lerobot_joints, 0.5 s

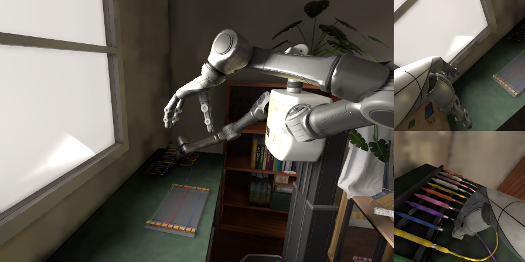R joints 24 45 -37 77 13 -88 135, 630 -547 22, 29 -5 -96, -20 -98 -1, 0, tips 18 43 122, 19 59 123, 7 48 69, -11 46 62. L joints 55 112 -26 130 109 -65 27, 482 380 548, 0 0 -100, -94 34 0, 104, tips 9 10 133, 25 -112 135, 6 -113 135, -11 -113 131. Torso joints 828. Base. Camera 451 1007 718, 2 -96 -29, -100 -3 2
{"right_j1.pos": 24.2, "right_j2.pos": 44.6, "right_j3.pos": -37.4, "right_j4.pos": 77.1, "right_j5.pos": 13.0, "right_j6.pos": -87.5, "right_j7.pos": 135.3, "right_grip.pos": 0, "right_thumb_x.pos": 18.4, "right_thumb_y.pos": 43.0, "right_thumb_z.pos": 122.4, "right_index_x.pos": 19.3, "right_index_y.pos": 58.7, "right_index_z.pos": 123.3, "right_middle_x.pos": 7.1, "right_middle_y.pos": 47.9, "right_middle_z.pos": 69.3, "right_ring_x.pos": -10.8, "right_ring_y.pos": 46.1, "right_ring_z.pos": 61.8, "left_j1.pos": 55.4, "left_j2.pos": 111.9, "left_j3.pos": -26.2, "left_j4.pos": 130.3, "left_j5.pos": 108.8, "left_j6.pos": -64.9, "left_j7.pos": 26.8, "left_grip.pos": 100, "left_thumb_x.pos": 8.8, "left_thumb_y.pos": 10.0, "left_thumb_z.pos": 133.1, "left_index_x.pos": 24.9, "left_index_y.pos": -112.4, "left_index_z.pos": 134.9, "left_middle_x.pos": 6.5, "left_middle_y.pos": -112.6, "left_middle_z.pos": 135.3, "left_ring_x.pos": -11.3, "left_ring_y.pos": -113.3, "left_ring_z.pos": 131.3, "t1.pos": 827.6, "forward.pos": 0.0, "left.pos": 0.0, "turn_left.pos": 0.0}

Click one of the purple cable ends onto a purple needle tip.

{"right_j1.pos": 24.4, "right_j2.pos": 44.4, "right_j3.pos": -37.5, "right_j4.pos": 76.8, "right_j5.pos": 12.6, "right_j6.pos": -87.4, "right_j7.pos": 135.5, "right_grip.pos": 0, "right_thumb_x.pos": 18.4, "right_thumb_y.pos": 46.7, "right_thumb_z.pos": 121.1, "right_index_x.pos": 19.9, "right_index_y.pos": 55.2, "right_index_z.pos": 121.4, "right_middle_x.pos": 7.1, "right_middle_y.pos": 48.0, "right_middle_z.pos": 69.0, "right_ring_x.pos": -10.9, "right_ring_y.pos": 46.0, "right_ring_z.pos": 61.4, "left_j1.pos": 55.4, "left_j2.pos": 111.9, "left_j3.pos": -26.2, "left_j4.pos": 130.3, "left_j5.pos": 108.8, "left_j6.pos": -64.8, "left_j7.pos": 26.8, "left_grip.pos": 100, "left_thumb_x.pos": 8.8, "left_thumb_y.pos": 10.0, "left_thumb_z.pos": 133.1, "left_index_x.pos": 24.9, "left_index_y.pos": -112.4, "left_index_z.pos": 134.9, "left_middle_x.pos": 6.5, "left_middle_y.pos": -112.6, "left_middle_z.pos": 135.3, "left_ring_x.pos": -11.3, "left_ring_y.pos": -113.3, "left_ring_z.pos": 131.3, "t1.pos": 827.6, "forward.pos": 0.1, "left.pos": 0.0, "turn_left.pos": 0.0}
